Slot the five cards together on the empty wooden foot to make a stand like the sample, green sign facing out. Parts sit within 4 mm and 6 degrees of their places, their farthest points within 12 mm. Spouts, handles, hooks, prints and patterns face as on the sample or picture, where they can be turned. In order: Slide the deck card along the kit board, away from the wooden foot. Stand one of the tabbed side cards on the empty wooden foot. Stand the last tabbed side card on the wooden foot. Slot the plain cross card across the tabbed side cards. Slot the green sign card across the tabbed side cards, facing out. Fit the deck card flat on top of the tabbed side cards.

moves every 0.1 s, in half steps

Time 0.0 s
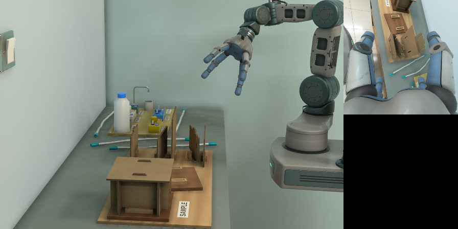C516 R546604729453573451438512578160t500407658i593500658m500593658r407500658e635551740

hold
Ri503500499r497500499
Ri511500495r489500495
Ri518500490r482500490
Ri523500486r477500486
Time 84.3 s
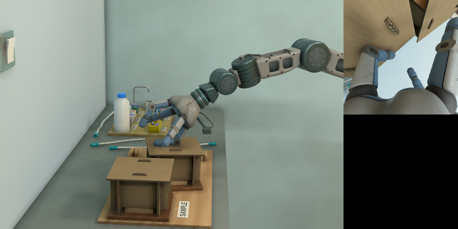C516 R487632650420557481445418487053t500468656i624500638m500540657r376500638e606578682

R502528500502500496500t500481503
R502530500502498494500t500480503
R502534500502500492500t500479503
R502536502502500490500t500478503
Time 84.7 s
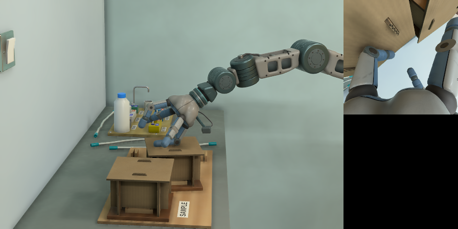C516 R486632650422560481442420486054t500467656i624500638m500540657r376500638e605579682

R502540500502500488500t500477504
R502542500504500488500t500475504
R504544500504500488500t500474504
R504544502502500490500t500472504
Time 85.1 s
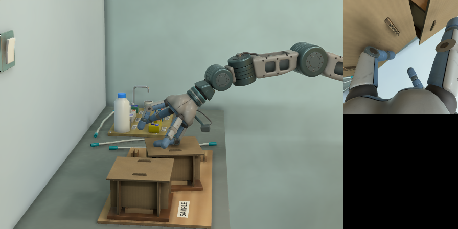C516 R486633649425564482438423485052t500468655i624500638m500540657r376500638e603581680

R504546502502500490500t500470504
Rt500468505
R504546502502500492500t500466505
Rt500464505
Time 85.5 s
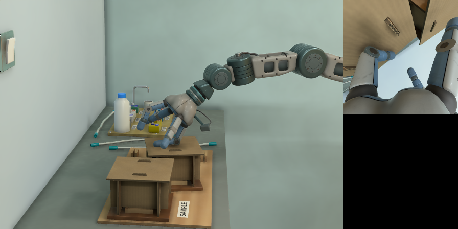C516 R486633649426565482437424485052t500468655i624500638m500540657r376500638e603582680

Rt500462505
Rt500461504
R504544502t500460504
R502534500t500459503
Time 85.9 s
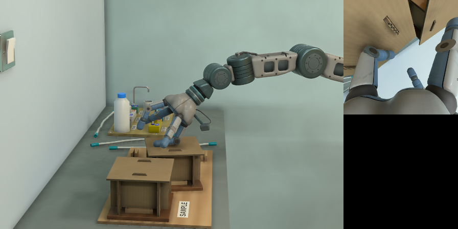C516 R486633649426565482437424485054t500466656i624500638m500540657r376500638e603582680

R500520498t500459503
R498504498
R500488500
R516474510
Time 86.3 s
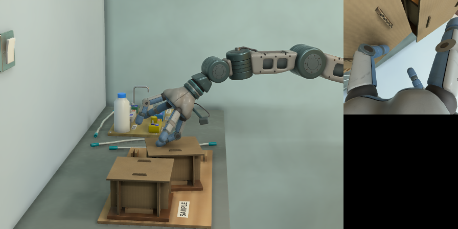C516 R485628649427566482436425485075t500445659i624500638m500540657r376500638e602582678

R544464526t500480500e532430540
R578464547t500491500
R603470561t500509501
R615476565t500526499
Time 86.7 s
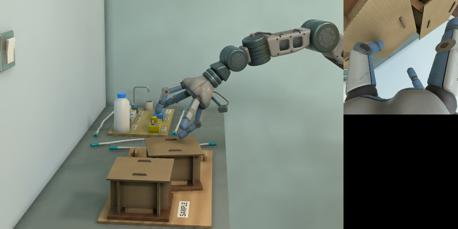C516 R502621659427566483435425485084t500436660i624500638m500540657r376500638e614564690

R615480563t500526498
R607482561t500519498
R597484555
R572488541
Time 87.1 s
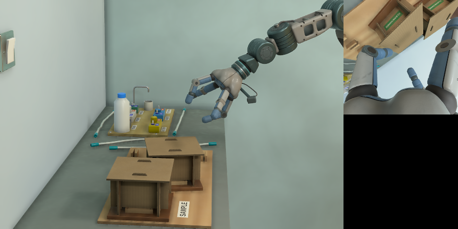C516 R524618671427566483436425485061t500460658i624500638m500540657r376500638e633548703

R546492526
R520498512
R506500504
hold
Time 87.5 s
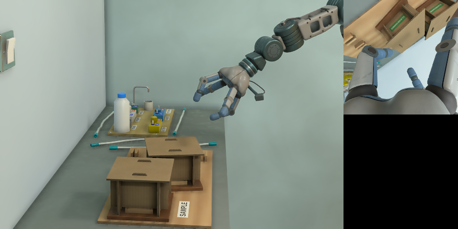C516 R528617673428567483435426485060t500460658i624500638m500540657r376500638e638545706

hold
hold
hold
hold
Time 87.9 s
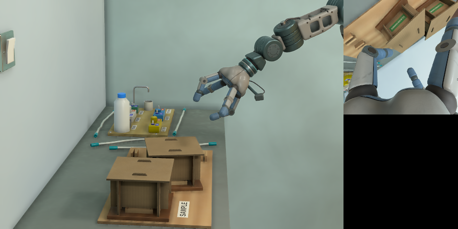C516 R528617673428567483435426485060t500460658i624500638m500540657r376500638e638545706

hold
hold
hold
hold
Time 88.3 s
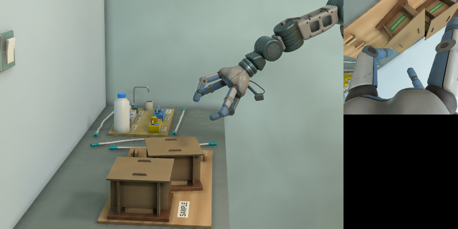C516 R528617673428567483435426485060t500460658i624500638m500540657r376500638e638545706

done
